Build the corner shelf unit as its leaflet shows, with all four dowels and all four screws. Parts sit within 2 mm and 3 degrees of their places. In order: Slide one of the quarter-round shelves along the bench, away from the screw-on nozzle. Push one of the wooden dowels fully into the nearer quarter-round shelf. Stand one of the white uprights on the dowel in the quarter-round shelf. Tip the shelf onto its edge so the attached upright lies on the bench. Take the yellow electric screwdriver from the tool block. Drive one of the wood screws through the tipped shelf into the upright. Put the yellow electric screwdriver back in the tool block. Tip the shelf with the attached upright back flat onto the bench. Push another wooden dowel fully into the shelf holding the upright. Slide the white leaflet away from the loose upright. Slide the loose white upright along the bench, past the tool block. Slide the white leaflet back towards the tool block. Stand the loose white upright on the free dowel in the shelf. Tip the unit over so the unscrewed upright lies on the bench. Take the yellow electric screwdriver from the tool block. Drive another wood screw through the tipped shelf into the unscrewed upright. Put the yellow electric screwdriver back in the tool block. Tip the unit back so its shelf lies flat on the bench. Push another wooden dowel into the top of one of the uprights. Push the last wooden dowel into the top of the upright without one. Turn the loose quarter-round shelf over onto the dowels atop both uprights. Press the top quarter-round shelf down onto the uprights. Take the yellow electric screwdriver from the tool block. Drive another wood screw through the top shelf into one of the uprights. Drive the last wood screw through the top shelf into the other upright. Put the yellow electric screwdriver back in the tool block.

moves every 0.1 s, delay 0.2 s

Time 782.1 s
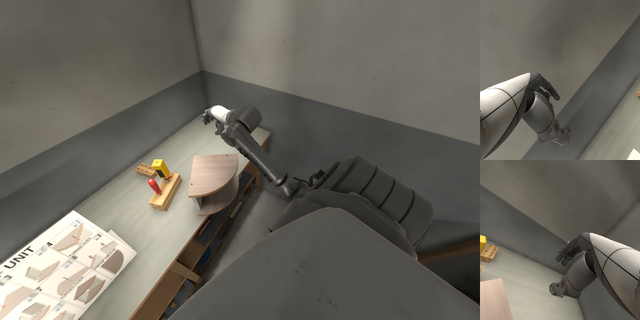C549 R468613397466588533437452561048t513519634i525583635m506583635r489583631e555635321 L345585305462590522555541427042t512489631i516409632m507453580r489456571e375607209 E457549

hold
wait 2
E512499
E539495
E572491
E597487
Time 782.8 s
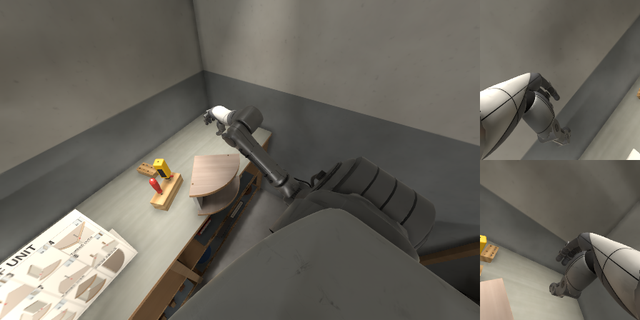C549 R476614398467588535440452564048t513519634i525583635m506583635r489583631e559635318 L349585312463590524552541425042t512489631i516409632m507453580r489456571e374607215 E460549

E606486
E594488
E565492
hold
hold
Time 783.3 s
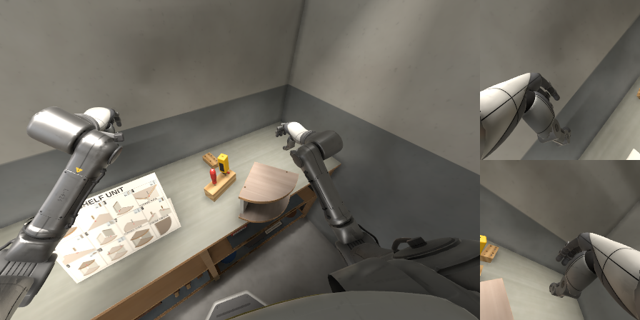C546 R552615391486588546475452584048t513519634i525583635m506583635r489583631e591636283 L400586370477590537513541410042t512489631i516409632m507453580r489456571e379608271 E486545

hold
hold
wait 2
R491500501499497499500t500499500i500501500m500501500r500501500
R481501504497494498500t499495500i500505500m500505500r500505500
R469502507494490496500t499492500i500508500m500508500r500508500e496491526
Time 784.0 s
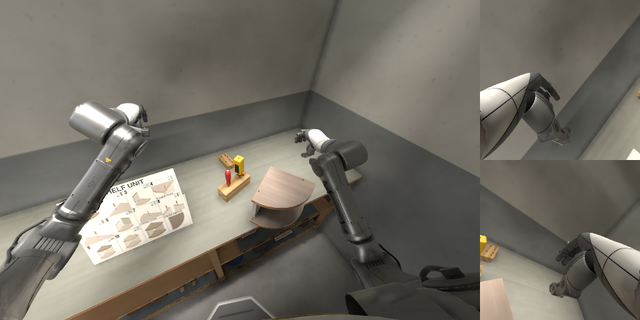C545 R564615386490588547481452586048t513518634i525583635m506583635r489583631e595636276 L411586377480590539506541409042t512489631i516409632m507453580r489456571e383609281 E491545

R460503510493487495500t498490500i500510500m500510500r500510500
R455503511492485494500
R454503511492484494500
R453502510492483495500
R453502510492483495500
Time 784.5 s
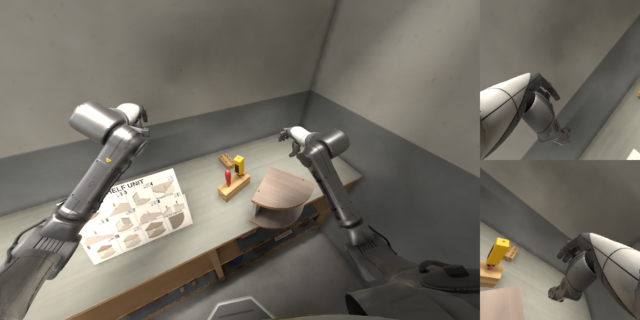C545 R547617390489593535462463585068t512509634i525593635m506593635r489594631e593632288 L411587377480590539506541409042t512489631i516409632m507453580r489456571e383609281 E491545

R453503511492484495500
R453503511492484495500
R452503511492484494500e472478537
R452503511492484494500e468477536
R453506511492484495500
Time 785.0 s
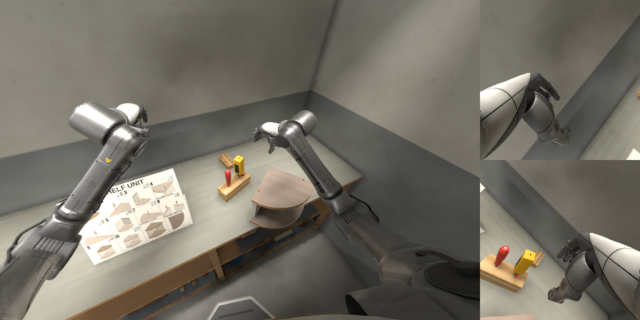C545 R520620396492598516432483572070t511507634i525594635m506594635r489595631e583618312 L411586377480590539506541409042t512489631i516409632m507453580r489456571e383609280 E491545

R456511510492485495500
R468524506495489497500
R482535503498494499500
R493534500499498500500
R500524499
